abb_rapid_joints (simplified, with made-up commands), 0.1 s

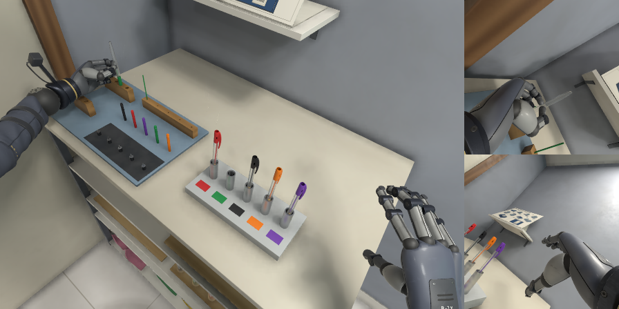R joints 12 61 -40 93 26 38 29, 542 -253 180, 67 61 -42, 31 29 91, 96, tips 15 -12 123, 21 106 124, 4 106 125, -13 107 122, -28 104 102. L joints 16 15 40 60 102 -38 -6, 620 511 115, 84 -53 9, -54 -83 11, 0, tips 18 -36 106, 19 -53 108, 7 -44 64, -10 -42 58, -22 -41 52. Torso joints 816. Base. Camera 214 -182 553, 58 38 -72, 61 -79 8
T_ROB_R: MoveAbsJ [11.8,61.0,-40.1,93.3,26.5,38.5,29.4], v10, fine, tool0;
T_ROB_R: g_MoveTo 96.0;
T_ROB_R: Set_thumb [15.0,-12.1,123.1];
T_ROB_R: Set_index [21.1,105.7,124.2];
T_ROB_R: Set_middle [4.0,106.4,125.3];
T_ROB_R: Set_ring [-12.5,106.7,121.6];
T_ROB_R: Set_little [-28.2,104.4,102.2];
T_ROB_L: MoveAbsJ [16.3,14.9,39.6,59.8,101.9,-38.4,-5.7], v10, fine, tool0;
T_ROB_L: g_MoveTo 0.0;
T_ROB_L: Set_thumb [18.0,-35.5,106.4];
T_ROB_L: Set_index [18.9,-53.4,108.0];
T_ROB_L: Set_middle [6.6,-44.2,64.1];
T_ROB_L: Set_ring [-10.2,-41.9,57.5];
T_ROB_L: Set_little [-21.6,-41.5,52.4];
Set_torso [816.0];
Set_base [0.0,0.0,0.0];

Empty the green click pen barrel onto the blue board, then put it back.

T_ROB_R: Set_thumb [14.9,-12.0,123.1];
T_ROB_R: Set_index [21.1,105.6,124.3];
T_ROB_R: Set_middle [3.9,106.3,125.3];
T_ROB_R: Set_ring [-12.6,106.7,121.6];
T_ROB_R: Set_little [-28.2,104.3,102.2];
T_ROB_L: MoveAbsJ [16.3,14.9,39.6,60.1,102.0,-38.4,-5.2], v20, fine, tool0;
T_ROB_L: g_MoveTo 0.5;
T_ROB_L: Set_thumb [18.3,-39.3,104.6];
T_ROB_L: Set_index [19.6,-50.0,105.9];
T_ROB_L: Set_middle [6.6,-43.7,64.9];
T_ROB_L: Set_ring [-10.6,-41.3,58.1];
T_ROB_L: Set_little [-20.9,-40.6,53.1];
Set_base [0.1,0.0,0.0];
